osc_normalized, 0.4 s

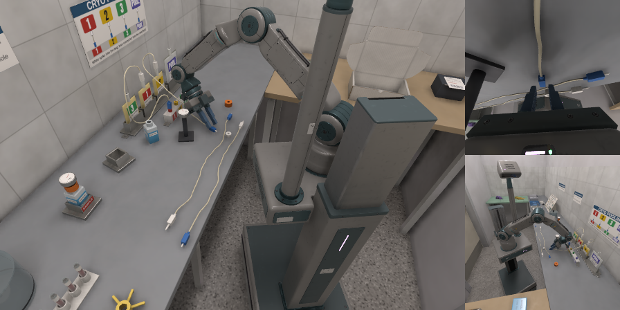R 309 369 34, -46 -45 -76, 70 -71 0, 24. Base. Camera -594 397 711, 72 -9 -69, -10 -99 3

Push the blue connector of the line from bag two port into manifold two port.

[-0.003, 0.004, -0.064, 0.007, -0.005, 0.000, 0.57, 0.000, 0.000, 0.000]
